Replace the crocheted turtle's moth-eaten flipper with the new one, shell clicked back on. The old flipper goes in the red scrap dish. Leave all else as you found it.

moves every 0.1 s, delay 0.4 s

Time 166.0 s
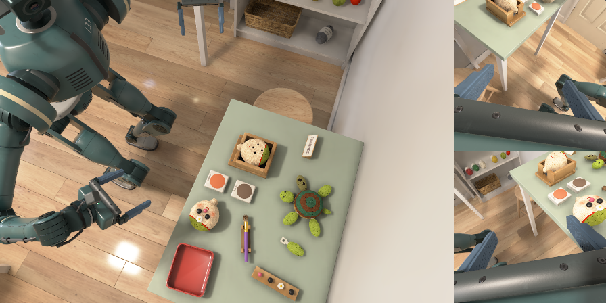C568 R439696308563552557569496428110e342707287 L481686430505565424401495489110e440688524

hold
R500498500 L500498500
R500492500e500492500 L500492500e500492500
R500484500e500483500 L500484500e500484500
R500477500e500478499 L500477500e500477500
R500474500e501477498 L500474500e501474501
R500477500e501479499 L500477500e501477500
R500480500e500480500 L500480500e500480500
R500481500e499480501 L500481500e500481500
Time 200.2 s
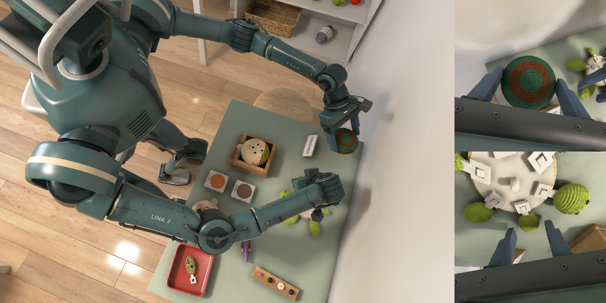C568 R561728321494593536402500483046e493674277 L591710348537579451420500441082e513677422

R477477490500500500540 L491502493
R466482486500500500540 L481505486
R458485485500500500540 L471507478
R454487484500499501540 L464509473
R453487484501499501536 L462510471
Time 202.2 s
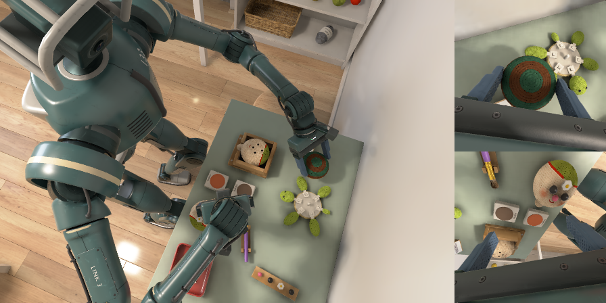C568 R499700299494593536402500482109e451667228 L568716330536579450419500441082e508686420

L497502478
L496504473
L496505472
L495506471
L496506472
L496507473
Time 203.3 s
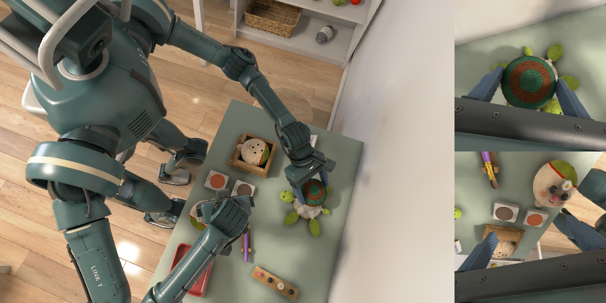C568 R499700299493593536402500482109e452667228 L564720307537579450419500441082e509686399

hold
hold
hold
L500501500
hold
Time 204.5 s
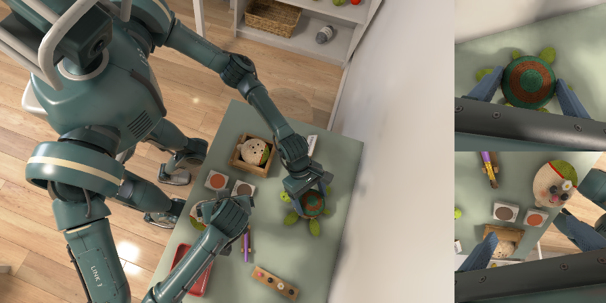C568 R499700299493593536402500482109e452667228 L564723303537579450419500441082e508686396

L500510500
L500513500
L500515500
L501516500
L501517500
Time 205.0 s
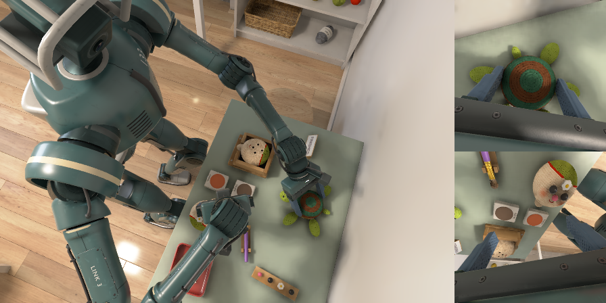C568 R499700299494593536402500482109e452667228 L563726302537578450419500441082e507687396

hold
hold
L501512500
L501507501
L501503500
L500499500
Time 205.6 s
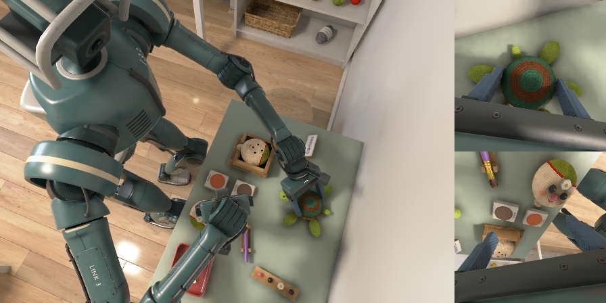C568 R499700299494593536402500482109e452667228 L563726302537577449419500441082e507688396

L500496500
L501494500
L501495500
L500498500
hold
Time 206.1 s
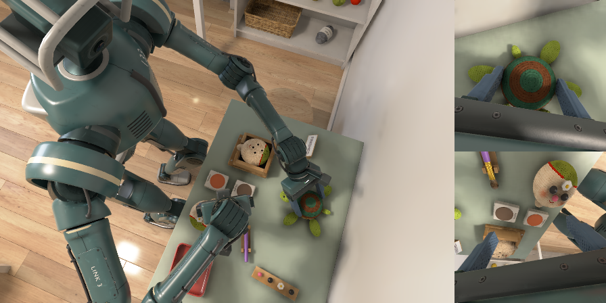C568 R499700299493593536402500482109e452667228 L563726302537578450419500441082e507687396

R500500500
hold
L500501500
L500502500
L500503500
L500503500
L500503500
L500502500500500500512
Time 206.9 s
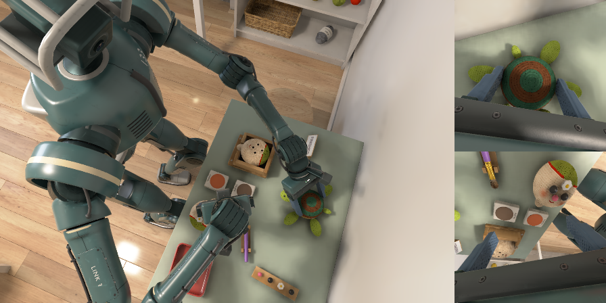C568 R499700299493593536402500482109e452667228 L563725302537578450419500441082e507687396

hold
hold
hold
hold
L499496501
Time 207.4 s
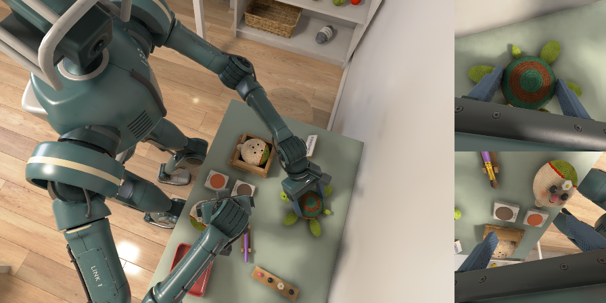C568 R499700299494593536402500482109e452667228 L563726302537578450419500441093e507687396

L499490501
L499480503
L497473504500500500516
L494467508
L491464511
L490462514
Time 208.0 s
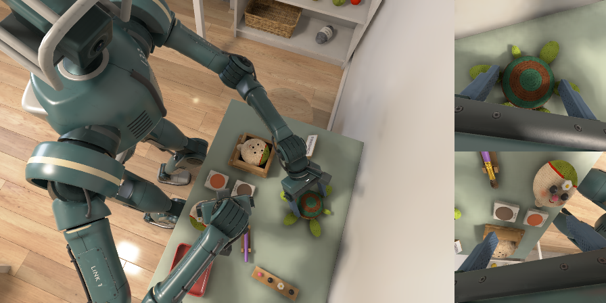C568 R499700299493593536402500482109e452667228 L563723303537578450419500441094e508686397

L489464514e505493511
L492472511
L495483507
L497491504
hold
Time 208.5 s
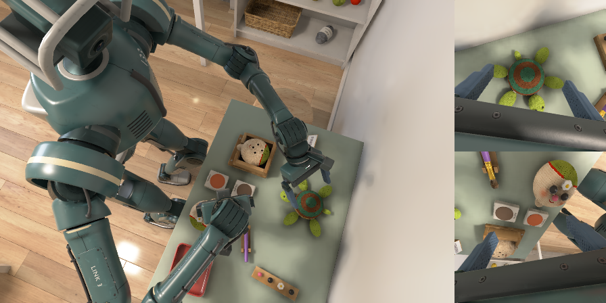C568 R499700299493593536402500482109e452667228 L558702309537578450419500441110e511682404

hold
hold
hold
hold
hold
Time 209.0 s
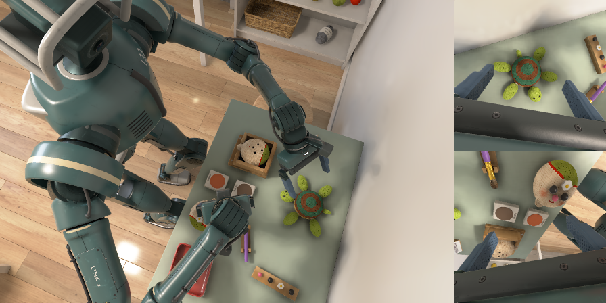C568 R499700299493593536402500482109e452667228 L557698311537578450419500441110e512680405

hold
hold
hold
hold
hold
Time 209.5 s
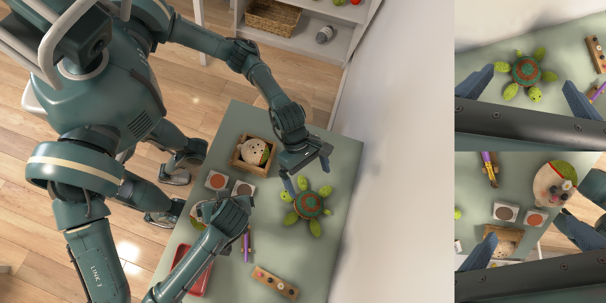C568 R499700299493593536402500482109e452667228 L557698311537578450419500441110e512680405

hold
hold
hold
hold
hold
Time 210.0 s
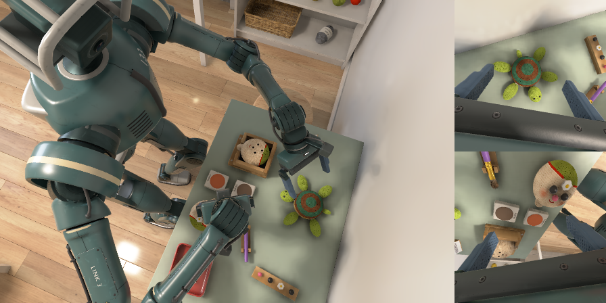C568 R499700299493593536402500482109e452667228 L557698311537578450419500441110e512680405

done
